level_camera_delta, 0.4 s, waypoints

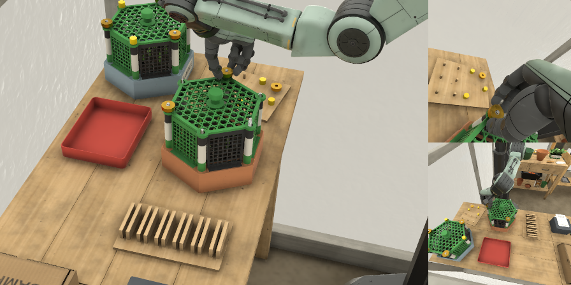R 51 851 1209, 1 100 1, 81 -2 59, 22, tips 21 35 149, 31 77 150, 7 75 149, -13 52 68. Camera 1038, 2 67 75, 100 -3 0

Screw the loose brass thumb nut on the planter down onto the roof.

R500499499500440501506t500497500i500504500m500504500r500500500
